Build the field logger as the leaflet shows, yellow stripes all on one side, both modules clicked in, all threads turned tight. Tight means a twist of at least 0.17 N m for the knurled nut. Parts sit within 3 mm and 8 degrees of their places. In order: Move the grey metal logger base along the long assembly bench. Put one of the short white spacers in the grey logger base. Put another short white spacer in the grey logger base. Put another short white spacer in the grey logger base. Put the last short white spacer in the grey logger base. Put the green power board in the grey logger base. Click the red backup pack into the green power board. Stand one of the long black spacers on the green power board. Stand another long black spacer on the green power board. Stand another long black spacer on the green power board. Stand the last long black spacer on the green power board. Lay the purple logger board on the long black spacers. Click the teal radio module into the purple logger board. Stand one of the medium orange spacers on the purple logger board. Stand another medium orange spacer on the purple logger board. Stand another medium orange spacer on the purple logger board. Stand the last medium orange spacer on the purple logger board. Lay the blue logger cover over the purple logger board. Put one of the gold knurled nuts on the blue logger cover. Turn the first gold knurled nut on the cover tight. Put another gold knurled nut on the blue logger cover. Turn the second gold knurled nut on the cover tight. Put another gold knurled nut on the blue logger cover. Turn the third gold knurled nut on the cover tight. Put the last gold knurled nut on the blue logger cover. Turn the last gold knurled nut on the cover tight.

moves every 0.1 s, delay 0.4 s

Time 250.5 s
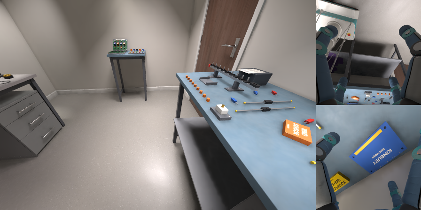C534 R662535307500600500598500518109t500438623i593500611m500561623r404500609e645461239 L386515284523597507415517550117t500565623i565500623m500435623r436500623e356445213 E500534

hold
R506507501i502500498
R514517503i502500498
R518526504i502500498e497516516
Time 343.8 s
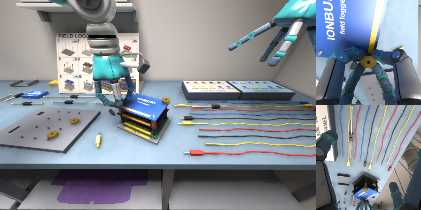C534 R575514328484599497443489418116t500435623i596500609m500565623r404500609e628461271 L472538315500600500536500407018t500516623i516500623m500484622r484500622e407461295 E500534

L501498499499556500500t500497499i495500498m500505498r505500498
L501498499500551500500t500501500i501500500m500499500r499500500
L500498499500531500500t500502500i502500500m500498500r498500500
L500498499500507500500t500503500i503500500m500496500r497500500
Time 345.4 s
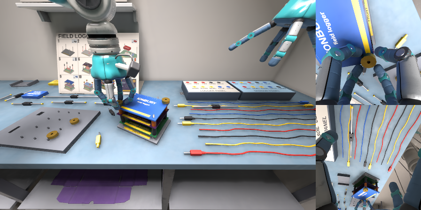C534 R575514328484599497443489418116t500435623i596500609m500565623r404500609e628461271 L472538315500600500521500402031t500522623i522500623m500478623r478500623e407461295 E500534

L500498499501445500500
L500498499501444500500
L500498500501444500500
L500499500500445500500
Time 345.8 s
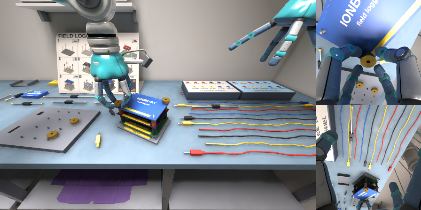C534 R575514328484599497443489418116t500435623i596500609m500565623r404500609e628461271 L472538315500600500587500451032t500522623i522500623m500477623r478500623e407460295 E500534

L500499499500445500500e501497500
L500498499500445500500
L500498499501444500500
L500499499501444500500
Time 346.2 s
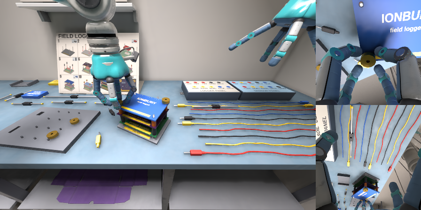C534 R575514328484599497443489418116t500435623i596500609m500565623r404500609e628461271 L472538315500600500594500533032t500522623i522500623m500477623r478500623e407459295 E500534

L500499499500445500500
L500498499500445500500e502495500
L500498499500445500500
L500498498500445500500
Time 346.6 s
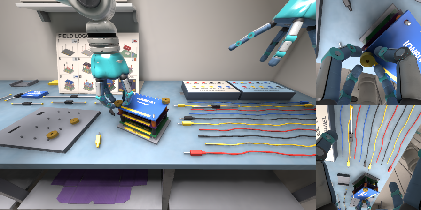C534 R575514328484599497443489418116t500435623i596500609m500565623r404500609e628461271 L472538315500600500538500592032t500522623i522500623m500477623r478500623e408458295 E500534

L500499499500444500500
L500499499500444500500t500496500i496500500m500503500r504500500
L500498499500445501500t500495500i495500500m500510500r510500500e502495500
L500498499501449501500t500495500i495500500r505500500
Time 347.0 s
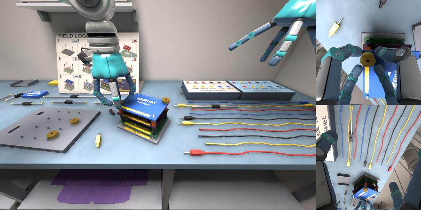C534 R575514328484599497443489418116t500435623i596500609m500565623r404500609e628461271 L472538315500600500457500590032t500522623i522500623m500477623r478500623e408457295 E500534

L500498500501468500500t500495500i495500500m500505500r505500500
L499499499500489500500t500499500i495500500m500500499r500500499
L499499499500498500500t500494497i493500497m500507496r509500496
Lt500490495i487500493m500515493r515500493
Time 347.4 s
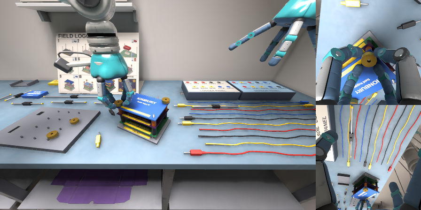C534 R575514328484599497443489418116t500435623i596500609m500565623r404500609e628461271 L472538315500600499404500528027t500520623i520500623m500480623r480500623e409456295 E500534

L500499499500504500500t500487493i483500490m500520490r520500490
L500499499500525500500t500481489i474500483m500528483r528500483
L500499499500547500500t500477486i470500479m500531478r532500478
L500499499500557500500i470500479
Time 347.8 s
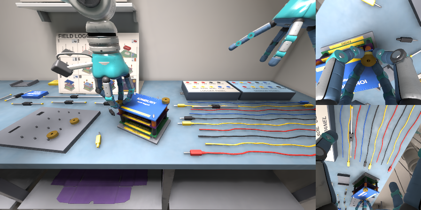C534 R575514328484599497443489418116t500435623i596500609m500565623r404500609e628461271 L472538315500600500400500499022t500518624i518500624m500483623r482500623e409455295 E500534

L500500499499559500500
L500500499499559500500e499502500
L500500499500559500500t500477485i468500477m500532476r532500476
L500501499500558500500t500475483i465500473m500535472r535500472
